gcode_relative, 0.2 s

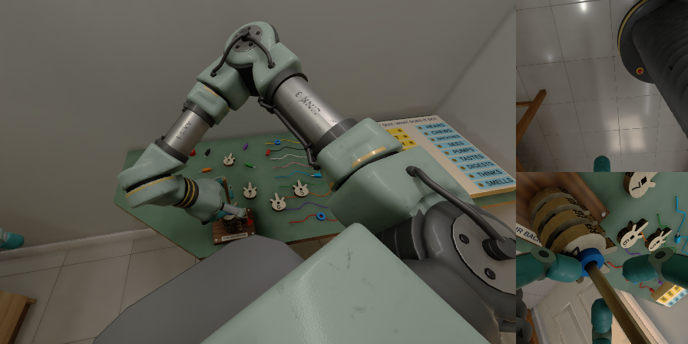R 357 -144 118, -4 -57 -82, -6 -82 57, 36, tips 0 -26 133, 23 13 133, -23 13 132. L 348 242 339, 0 0 -100, 0 -100 0, 142, tips 0 82 147, 71 -41 147, -71 -41 147. Base. Head -34 50. Camera 89 -42 598, 53 -36 -77, -56 -83 0

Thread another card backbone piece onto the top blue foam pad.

T1 G91 G1 X0.9 Y4.0 Z21.9 A0.6 B0.5 C0.2 S36.1
